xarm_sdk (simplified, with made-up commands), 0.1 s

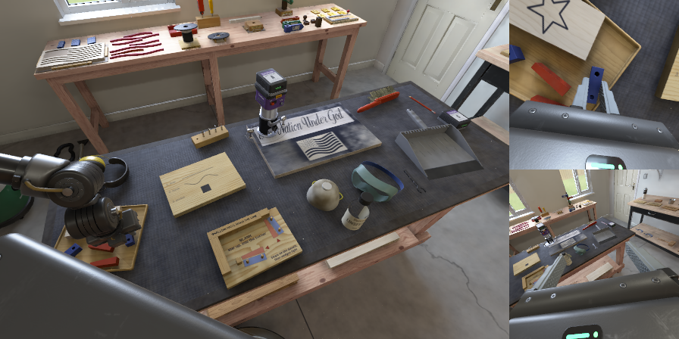R 209 -483 500, 94 19 -29, 22 -97 7, 110. L 279 471 27, 21 23 -95, 73 -68 0, 20. Base. Head 20 50. Camera 122 27 669, 60 22 -77, 34 -94 0
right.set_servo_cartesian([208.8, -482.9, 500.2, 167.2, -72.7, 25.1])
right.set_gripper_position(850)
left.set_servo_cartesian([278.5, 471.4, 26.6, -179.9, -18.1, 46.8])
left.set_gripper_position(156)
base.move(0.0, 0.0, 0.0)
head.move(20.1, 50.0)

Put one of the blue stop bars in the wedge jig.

right.set_servo_cartesian([208.8, -483.1, 500.1, 167.3, -72.7, 25.0])
left.set_servo_cartesian([278.6, 471.3, 27.5, -179.9, -18.1, 46.8])
left.set_gripper_position(2)
base.move(0.2, 0.0, 0.0)
